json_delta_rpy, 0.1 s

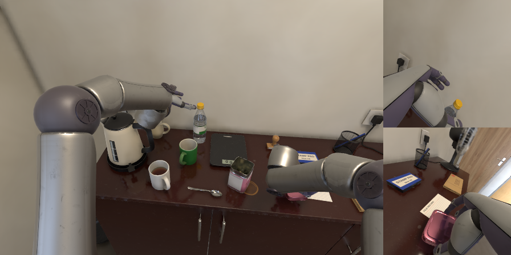R 624 -167 60, 17 5 -98, 28 -96 0, 41, tips 15 6 137, 27 96 139, 5 31 81, -11 28 71. L 721 307 284, 73 -51 -46, -57 -82 0, 80, tips 17 -3 137, 27 -100 138, 5 -100 138, -16 -100 134. Camera 51 30 726, 73 28 -62, 35 -94 0

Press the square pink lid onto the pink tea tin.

{"right": {"position": {"x": -0.3, "y": 4.8, "z": 12.0}, "rotation": {"roll": -0.2, "pitch": -0.1, "yaw": 3.6}, "grip": 0.25}}
